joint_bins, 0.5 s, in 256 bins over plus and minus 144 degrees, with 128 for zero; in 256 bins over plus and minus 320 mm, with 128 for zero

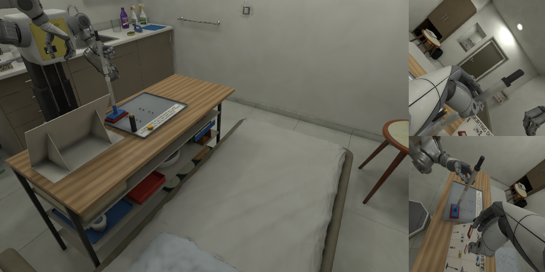R joints 107 77 -84 110 120 -71 -11, 577 -247 1281, -11 -23 -97, 41 87 -26, 34, tips 14 25 134, 25 75 135, 7 76 135, -11 76 131. L joints 19 10 -39 135 -20 -59 120, 559 -5 1222, 49 -87 0, -87 -49 -1, 15, tips 16 -35 134, 26 -66 135, 8 -66 135, -11 -46 60. Torso joints 811. Base. Camera 1726 -875 1630, -41 70 -58, 86 51 0

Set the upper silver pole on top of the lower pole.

128 128 128 128 128 128 128 84 128 128 128 128 128 128 128 128 128 128 128 128 128 130 126 127 126 129 132 1 128 128 128 128 128 128 128 128 128 128 128 128 128 128 128 128
